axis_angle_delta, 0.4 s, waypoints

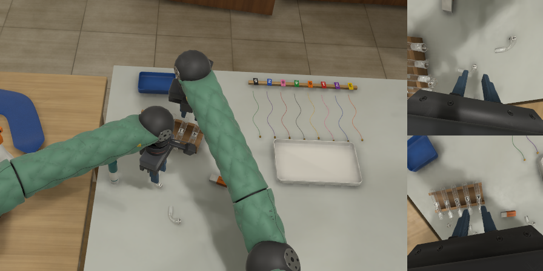R 997 -404 154, 13 -5 -99, -37 -93 0, 27. L 862 -306 74, -2 -3 -100, -86 51 0, 32. Camera 85 -249 1254, 60 -13 -79, -12 -99 7

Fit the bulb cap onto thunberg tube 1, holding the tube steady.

right position: 0.0 0.0 0.0
left position: 0.0 -0.2 -5.9
